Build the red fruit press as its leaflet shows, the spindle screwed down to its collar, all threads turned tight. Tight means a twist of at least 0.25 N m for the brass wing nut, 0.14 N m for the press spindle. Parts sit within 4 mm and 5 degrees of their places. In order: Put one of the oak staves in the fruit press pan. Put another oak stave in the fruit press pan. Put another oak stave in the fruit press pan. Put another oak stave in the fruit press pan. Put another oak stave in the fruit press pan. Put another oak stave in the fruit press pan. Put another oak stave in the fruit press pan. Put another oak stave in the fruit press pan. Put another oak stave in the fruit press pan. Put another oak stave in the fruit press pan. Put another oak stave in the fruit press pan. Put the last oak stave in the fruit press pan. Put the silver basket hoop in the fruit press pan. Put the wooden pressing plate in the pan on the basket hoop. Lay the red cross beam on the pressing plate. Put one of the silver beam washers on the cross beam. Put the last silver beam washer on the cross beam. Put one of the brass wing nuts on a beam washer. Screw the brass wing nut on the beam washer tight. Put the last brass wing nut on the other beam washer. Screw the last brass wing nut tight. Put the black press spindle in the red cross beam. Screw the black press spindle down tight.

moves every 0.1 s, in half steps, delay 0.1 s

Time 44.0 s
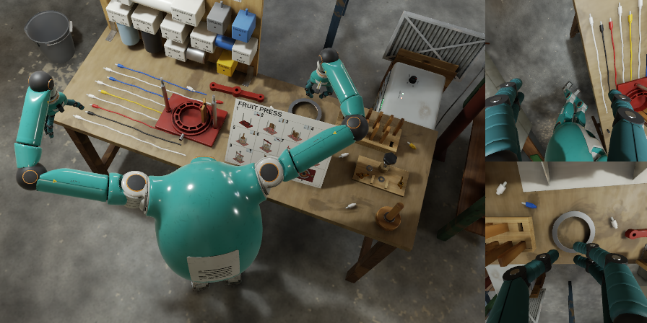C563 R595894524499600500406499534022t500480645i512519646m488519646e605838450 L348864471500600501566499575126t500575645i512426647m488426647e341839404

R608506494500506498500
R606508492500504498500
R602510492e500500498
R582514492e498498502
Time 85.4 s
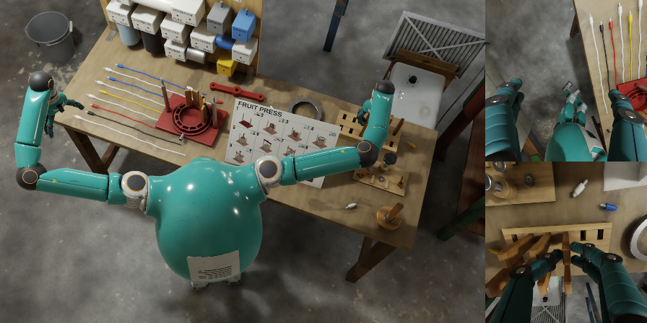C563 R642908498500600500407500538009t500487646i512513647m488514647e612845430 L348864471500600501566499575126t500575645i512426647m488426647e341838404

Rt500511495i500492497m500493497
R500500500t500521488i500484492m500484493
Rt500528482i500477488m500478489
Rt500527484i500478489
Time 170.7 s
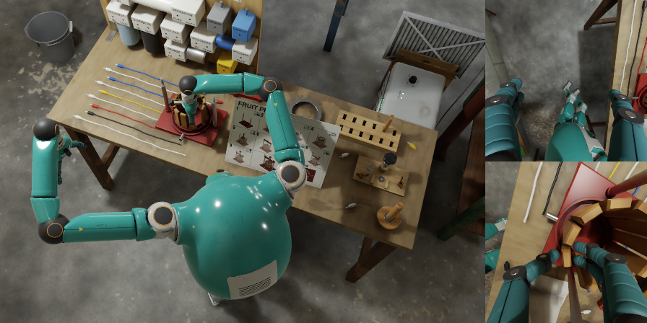C563 R459907505497600504489495599021t500481645i512519647m488519646e534845494 L360864428500600501549499587126t500575645i512426647m488426647e367838361

R500466500t500499501
R508448510500512500500m500500501
R523442527500536500500
R542448547500556500500
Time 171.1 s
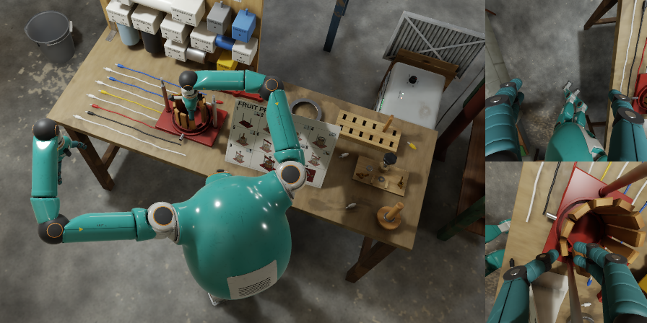C563 R461897508497600505501496600022t500480646i512519647m488519647e536840493 L360864427500600501549499587126t500575645i512426647m488426647e367838361

R563464565500566500500
R578480570498570498500
R585488565498572498500
R589494558500572500500
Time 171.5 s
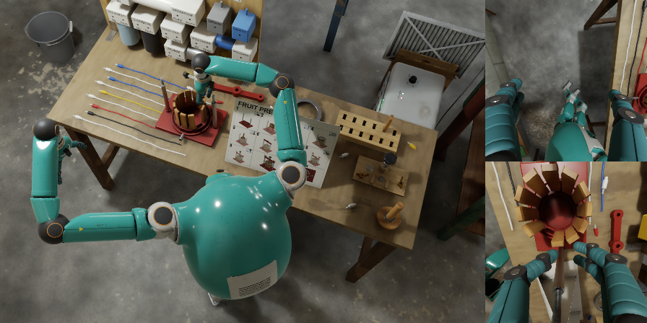C563 R475891520500600504545496589022t500480646i512519647m488519647e544837493 L360864428500600501549499587126t500575645i512426647m488426647e367838361

R595498549500572500500
R601500538500572498500e571490493
R603502524500570498500e578488486
R606502510500570500500e587492482
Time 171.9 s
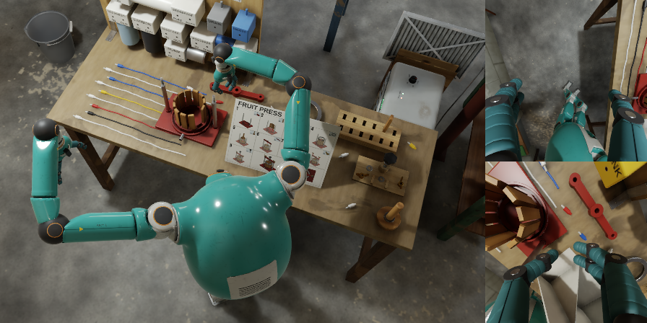C563 R496891530502600504585496552022t500480646i512519647m488519647e559836493 L360864428500600501549499587126t500575645i512426647m488426647e367838361

R607504496498572500500e590496476
R608508488498572500500e591498471
R605504481500572500500e588496464
R605506475498572500500e587498458
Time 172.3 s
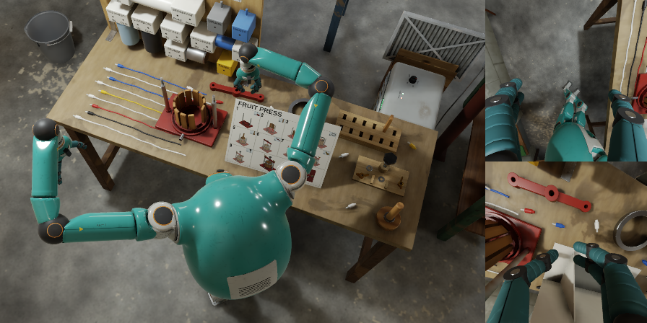C563 R523892528503600502600497494022t500480646i512519647m488519647e583835486 L360864428500600501549499587126t500575645i512426647m488426647e367838361

R605504473498572500500e582498453
R603504473498572500500
R603502473500572500500
R605506473498572498500
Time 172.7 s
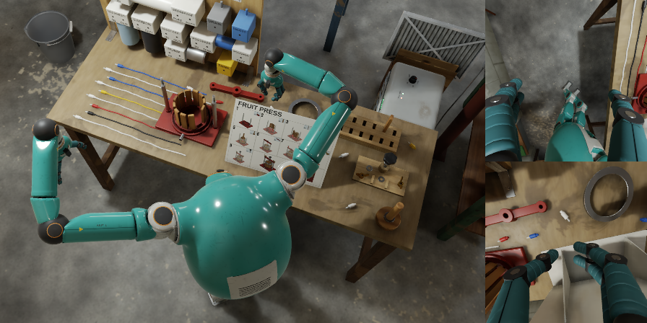C563 R543893523502600500586498448022t500480646i512519647m488519647e598835478 L360863427500600501549499587126t500575645i512426647m488426647e367837360

R605504475498572498500
R604502479500570500500
R605502481500570500500
R607500486500572500500
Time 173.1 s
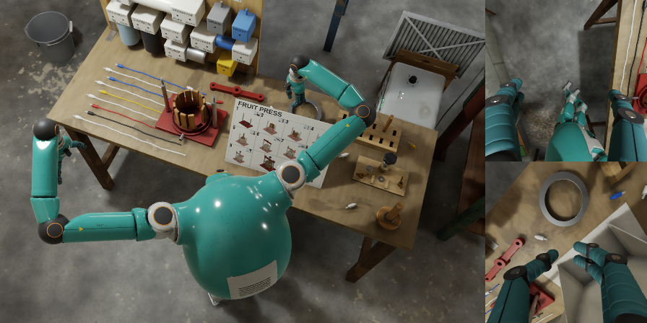C563 R566894518502600499546498411022t500480646i512519647m488519647e613838464 L360864428500600501549499587126t500575645i512426647m488426647e367837360

R606498490500572500500
R607498492500572500500
R607498492500570498500
R607496494500570498500
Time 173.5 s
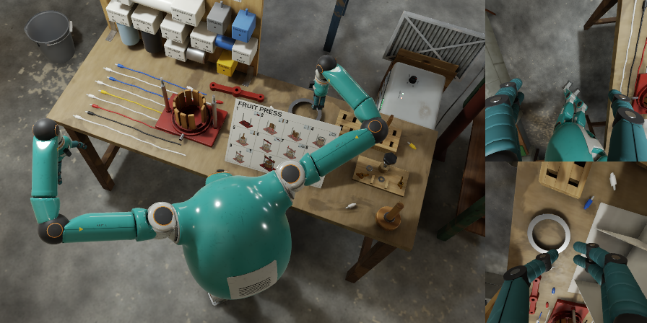C563 R590894515500600498493498400022t500480646i512519647m488519647e622840451 L360864428500600501549499587126t500575645i512426647m488426647e367837360

R609496496500572500500e517514465
R606494498500572500500e514514470
R607494496500570498500
R609492494502570498500
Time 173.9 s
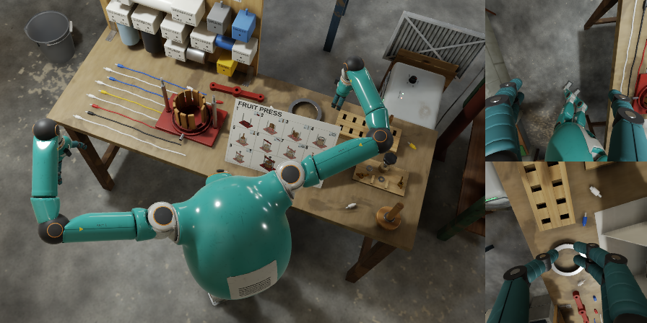C563 R617892514499600499437498423022t500480646i512519647m488519647e627843441 L360863428500600501549499587126t500575645i512426647m488426647e367838360

R608494490500572498500
R608494488500572498500
R607494486500570498500
R605496481500570498500
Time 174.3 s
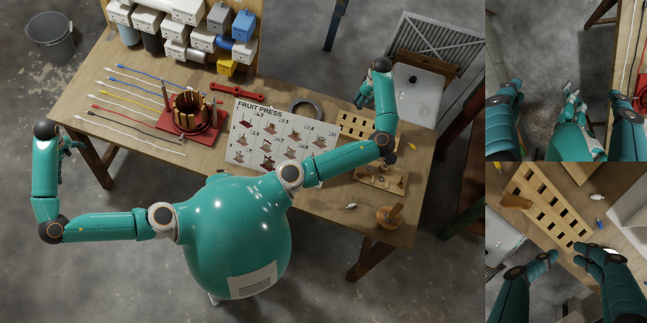C563 R638891511499600499408499461022t500480646i512519647m488519647e627843439 L360864428500600501549499587126t500575645i512426647m488426647e367838361

R606500477500570498500e499504506
R602508477500570498500e498506512
R594522479500568498500
R570534483500556498500
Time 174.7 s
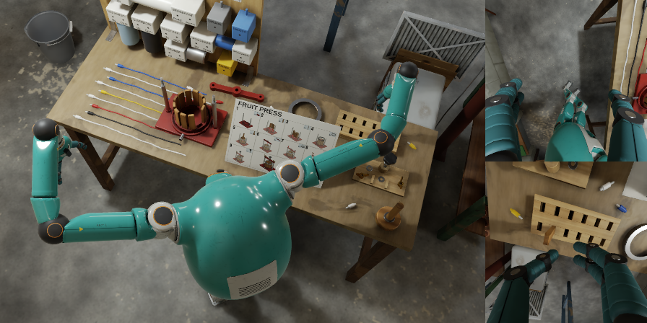C563 R663893505499600500402499520022t500480646i512519647m488519647e626844442 L360863427500600501549499587126t500575645i512426647m488426647e367838361

R537540489500538498500
R513532496500520498500
R502516498
R500504500
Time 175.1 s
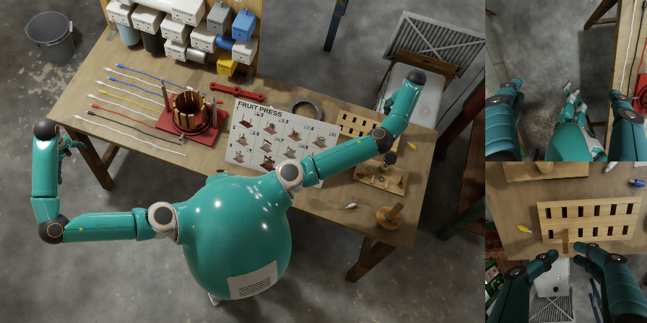C563 R668899504500600500407500538022t500480646i512519647m488519647e626844442 L360864427500600501549499587126t500575645i512426647m488426647e367838361

hold
hold
R500518502
R500534502
R500538502
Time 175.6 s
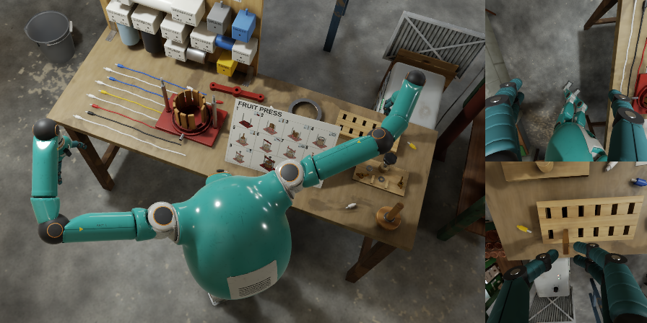C563 R668902504500600500407500537022t500480646i512519647m488519647e626844442 L360864427500600501549499587126t500575645i512426647m488426647e367838361

R500532500
R500520498
hold
hold
